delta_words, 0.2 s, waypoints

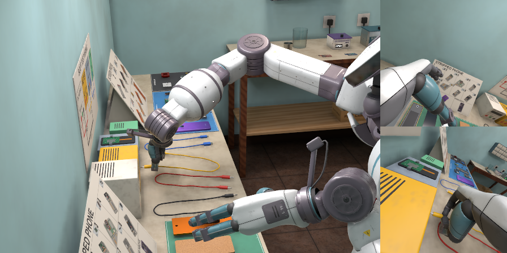R -150 851 1482, -13 99 0, 7 1 100, 0, tips 24 46 133, 28 67 135, 9 55 82. L 56 569 798, -42 57 70, 86 0 52, 119, tips 21 14 152, 30 -130 154, 6 -130 154. Base. Camera 891, -1 42 91, 100 3 0

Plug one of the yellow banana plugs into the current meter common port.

R left 6 tipaway 0t500502499i500497499m500500501 L left 1 down 1 near 1 tipaway 0 B501500500
